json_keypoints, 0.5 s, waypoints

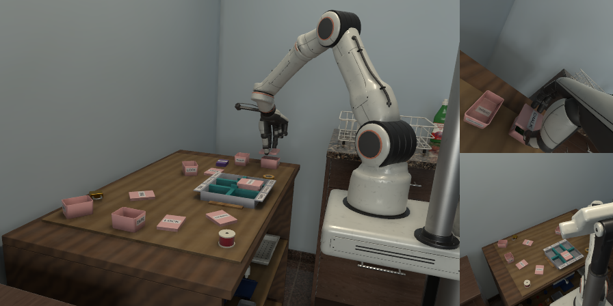R 474 -528 96, -8 -9 -99, -5 -99 10, 56, tips 22 24 177, 34 101 178, 9 101 178, -14 59 86, -30 57 78. Base. Camera 153 1012 459, 30 -92 -25, -95 -32 4
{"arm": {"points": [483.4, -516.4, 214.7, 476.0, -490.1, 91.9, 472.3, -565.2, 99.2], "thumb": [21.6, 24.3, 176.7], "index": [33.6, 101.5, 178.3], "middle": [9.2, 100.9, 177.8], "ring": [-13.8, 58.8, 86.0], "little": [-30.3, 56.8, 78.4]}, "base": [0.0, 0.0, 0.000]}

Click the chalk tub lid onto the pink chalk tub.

{"arm": {"points": [477.7, -509.6, 196.0, 469.5, -489.5, 74.1, 468.2, -550.2, 79.4], "thumb": [22.1, 29.9, 175.8], "index": [34.0, 99.5, 177.5], "middle": [9.0, 98.5, 177.2], "ring": [-13.9, 59.0, 85.7], "little": [-29.3, 56.8, 79.2]}}
